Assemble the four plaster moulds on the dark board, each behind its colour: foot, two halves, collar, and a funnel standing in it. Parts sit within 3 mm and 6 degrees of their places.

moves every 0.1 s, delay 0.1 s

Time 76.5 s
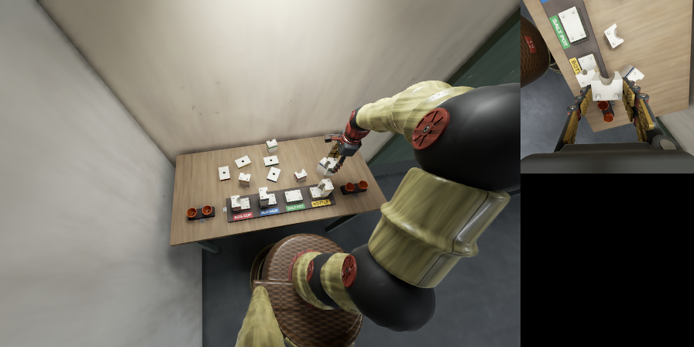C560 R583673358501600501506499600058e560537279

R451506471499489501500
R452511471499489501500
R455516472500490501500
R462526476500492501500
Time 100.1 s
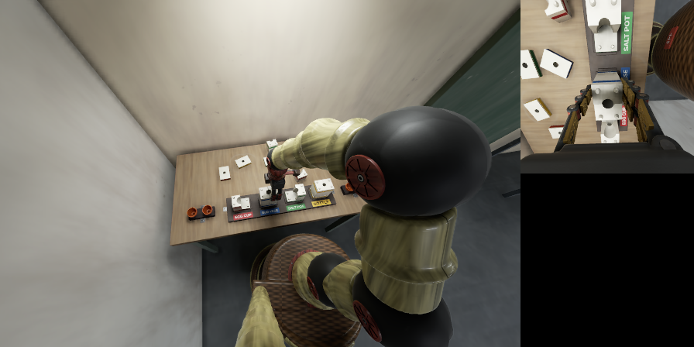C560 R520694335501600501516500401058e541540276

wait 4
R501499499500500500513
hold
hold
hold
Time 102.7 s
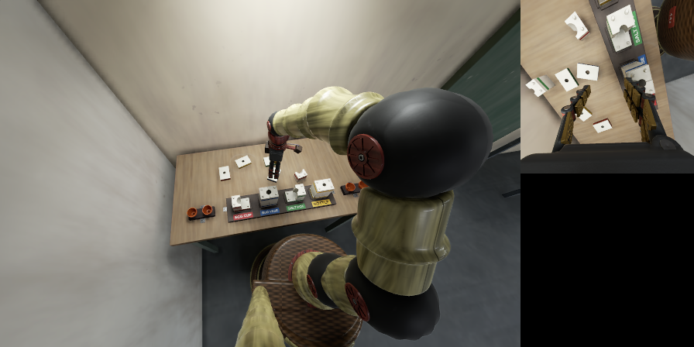C561 R520676359501600499479500402071e541539282

R502506542501520500500
R501507542502520500500
R502508542502520500500
R503508541501519500500
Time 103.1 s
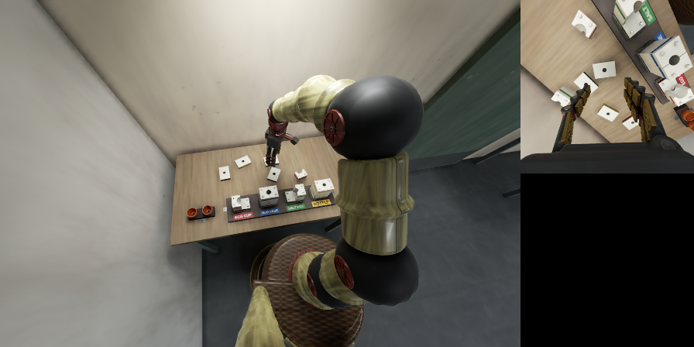C561 R521679377501600499451500413071e540545297

R503509542501519501500
R502510542501520501500
R502512542501520500500
R502513542501520500500
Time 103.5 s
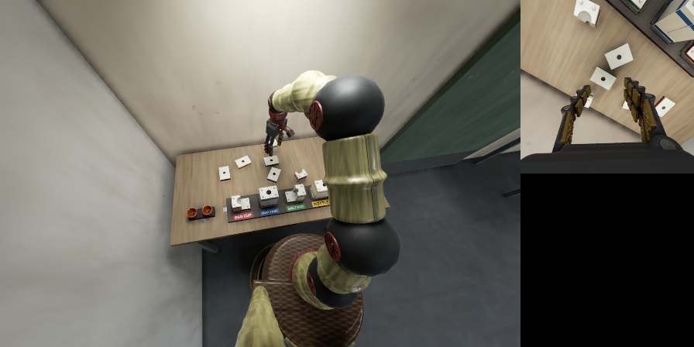C561 R522685397500600499426499433071e538557314

R502515542502520500500
R502518540502519500500
R502521535501517500500
R502523529501514500500
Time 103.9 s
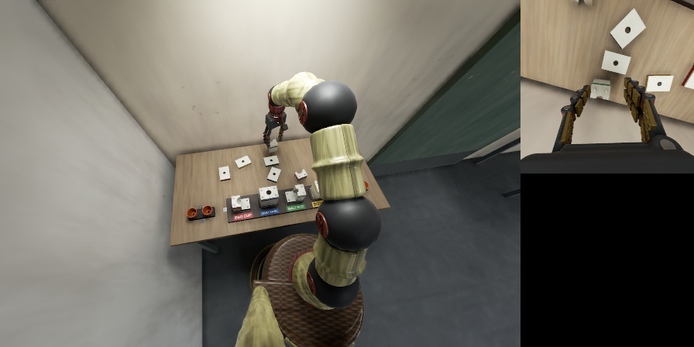C561 R523691413501600499411500454071e538566325

R501520517501508500500
R500513507501503500500
R500505500502501501500
Re499503507
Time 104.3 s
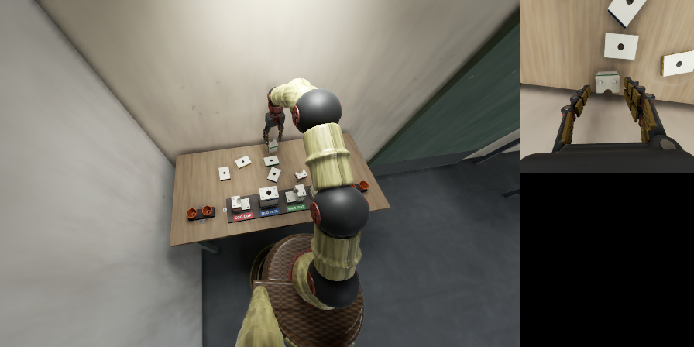C561 R523700421501600499406500466071e537575332

R501498499501500500500
hold
hold
R501504499
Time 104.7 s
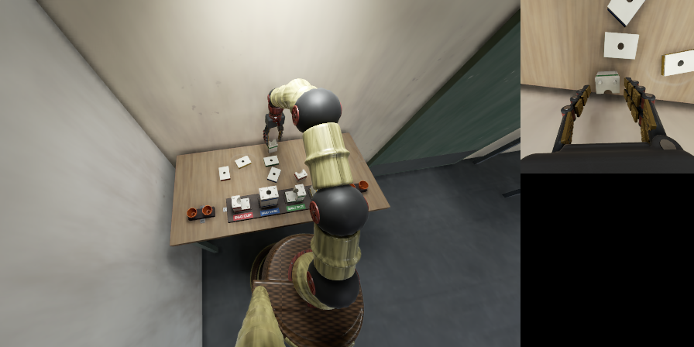C561 R523701422501600500406501467071e537575333

R501511498
R501520498
R501523499500500501479
R501520499
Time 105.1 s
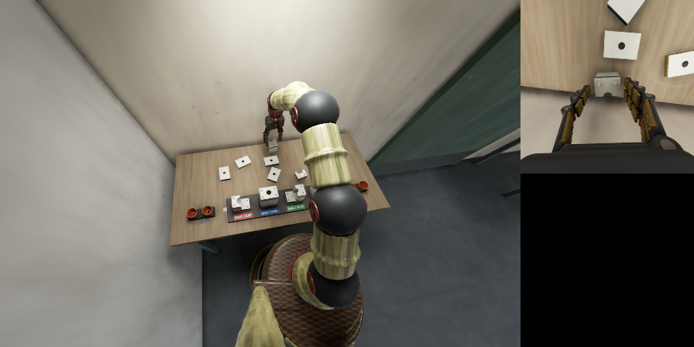C561 R523707422500600500406500467071e537579336

R501512498
R501504498
hold
hold
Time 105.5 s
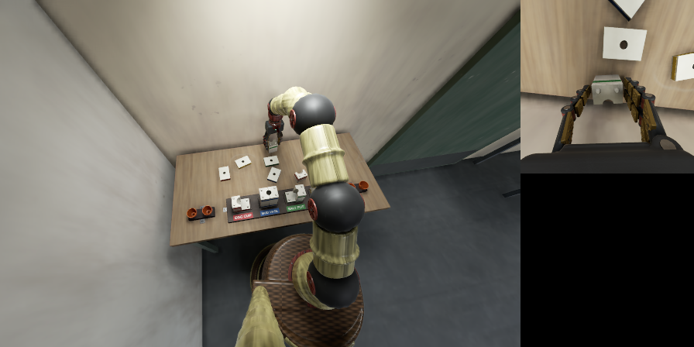C561 R523712421500600500406500467067e537581336

hold
hold
hold
R500491498
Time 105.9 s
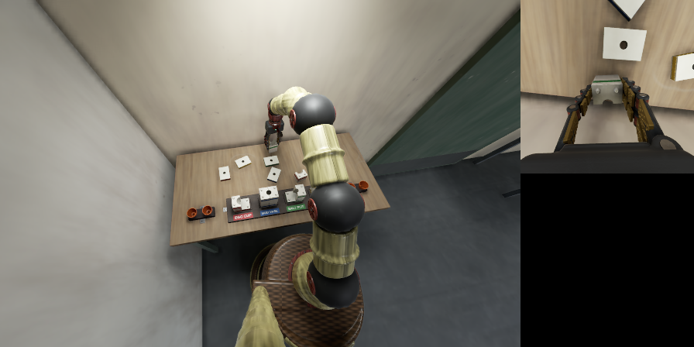C561 R523712421500600500406500467058e537581336

R500483495500502500500
R499471485500508500500
R497465474500513500500
R497463467500517500500
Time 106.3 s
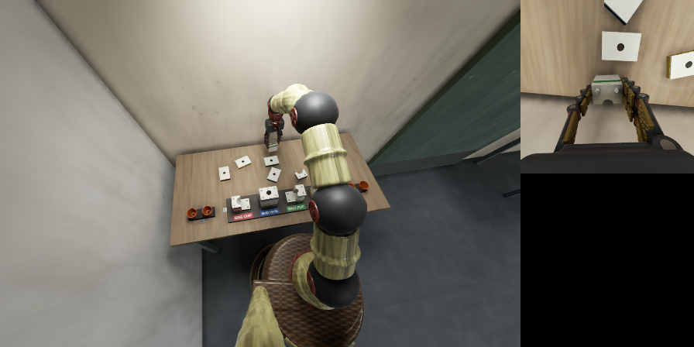C561 R523707418500600500404500471058e537576332

R498468464499519500500
R499474464499520500500
R500477464499520500500
R501479464499520500500
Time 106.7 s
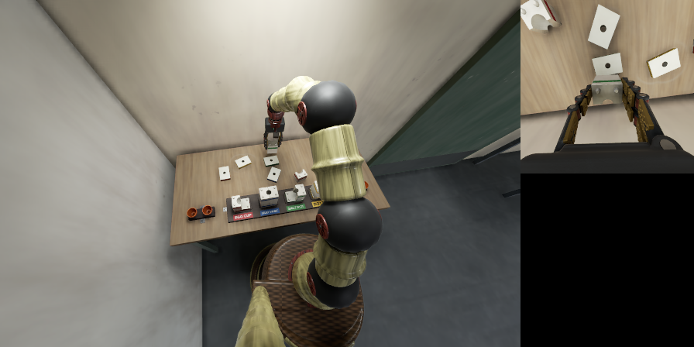C561 R521694405500600501400500497058e537562321

R502480464499520500500
R503480464499520500500
R504480465499520500500
R506482465499520500500
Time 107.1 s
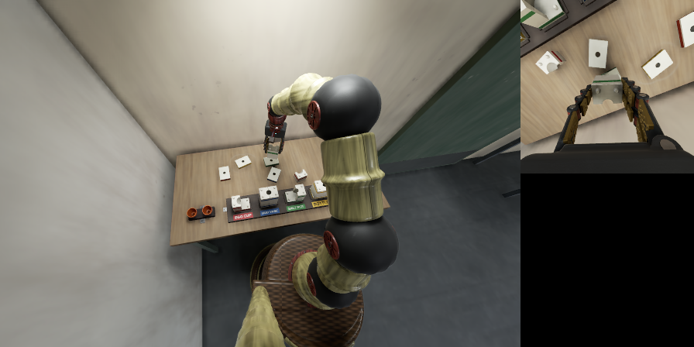C561 R521686391500600501404500526058e538552308

R507483465499520500500
R508484466499520500500
R509484466500520500500
R510486466500520500500
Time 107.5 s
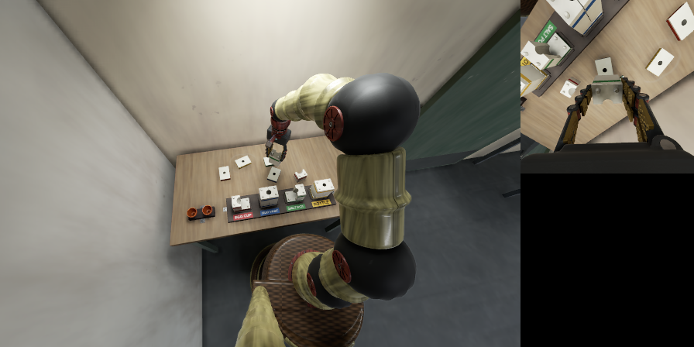C561 R523679376500600500415500553058e541544296

R511488466499520500500
R513490467499520500500
R514492468499520500500
R515495467499520500500
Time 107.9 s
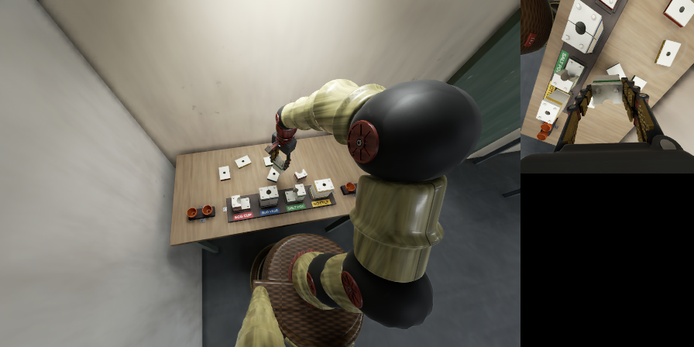C561 R528675363500600501435500576058e544539283

R515499467500520500500
R517505468500520500500
R518512469499519500500
R517524471499518500500
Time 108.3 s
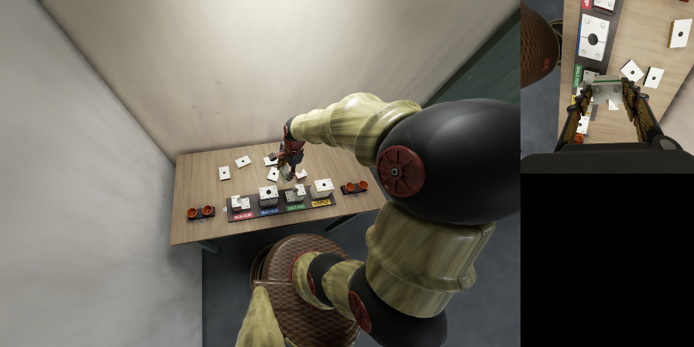C560 R535676348500600501463499593058e547536271

R515534475500515499500
R512539483500510499500
R507537490500506500500
R504528495500503500500
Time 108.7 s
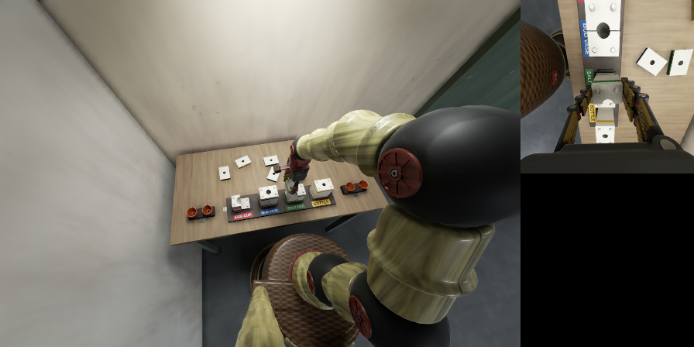C560 R539689340500600500481500598058e547538275

R502517497
R501506498
hold
hold
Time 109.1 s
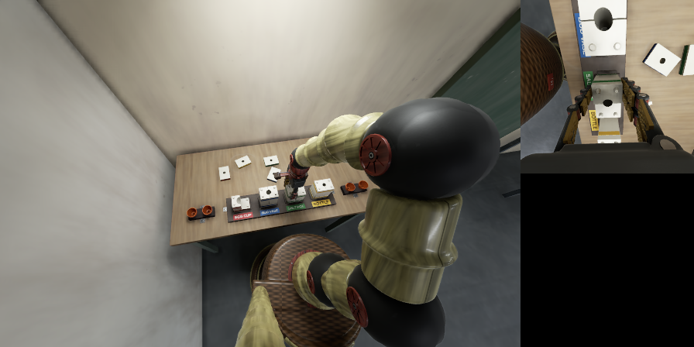C561 R540698338501600500483500599058e547541280

hold
hold
R502499500
R504500500
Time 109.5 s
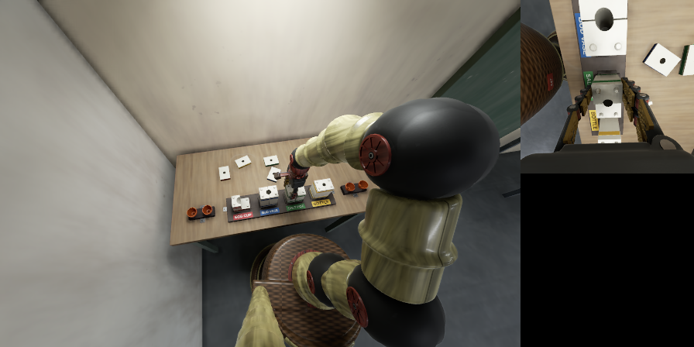C560 R540698339500600500483500599058e547541281

R504502499
R503502499
R502502499
R502503500
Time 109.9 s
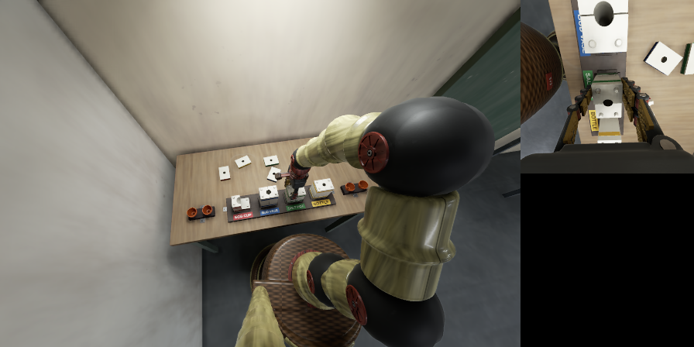C560 R541699339500600500483500599058e547542282

R501503499
R501502499
R501501499
hold
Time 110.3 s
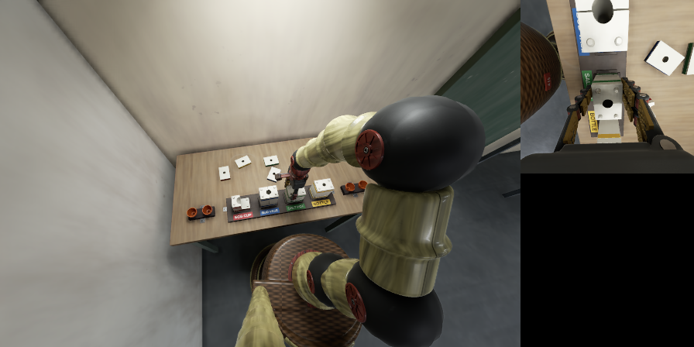C560 R541701339501600500483500599058e547543283

R501499499
hold
hold
R501498499500500500513
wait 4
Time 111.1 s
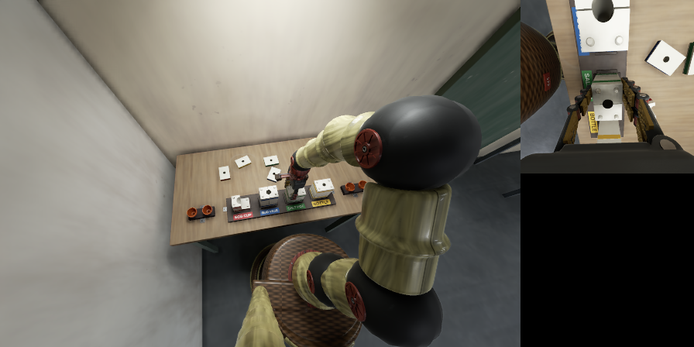C560 R542701339501600500483500599058e547543284

hold
hold
hold
hold
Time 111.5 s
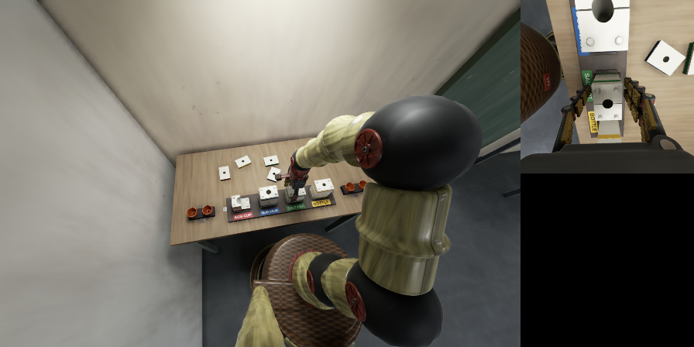C560 R542701339501600500483500599071e547543284

hold
R501493499
R501484499
R502472500500502500500
R503463502500505500500
R506465507500510500500
